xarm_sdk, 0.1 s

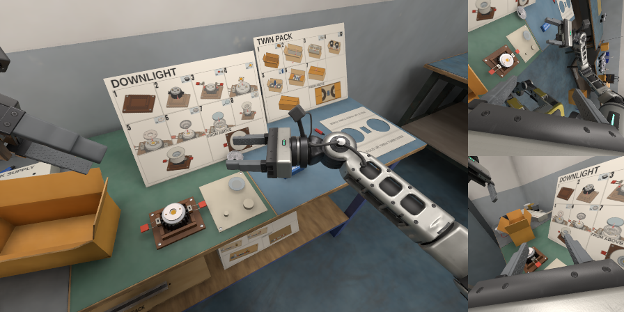R 455 41 970, 6 98 -18, 100 -7 -3, 70. L 289 222 1101, 18 -72 -66, -33 -68 65, 110. Base. Head 6 46. Camera 120 8 1305, 69 7 -72, 11 -99 0
right.set_servo_cartesian([454.8, 41.2, 970.3, -170.3, -79.4, 76.5])
right.set_gripper_position(539)
left.set_servo_cartesian([288.7, 222.2, 1101.3, 135.5, -21.2, -6.2])
left.set_gripper_position(849)
base.move(0.0, 0.0, 0.0)
head.move(6.1, 45.9)

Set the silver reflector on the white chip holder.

right.set_servo_cartesian([487.5, 43.2, 934.4, -166.7, -60.3, 63.7])
left.set_servo_cartesian([259.2, 271.3, 1099.9, 140.1, -14.6, -2.9])
base.move(-0.1, 0.0, 0.0)
head.move(6.0, 45.9)
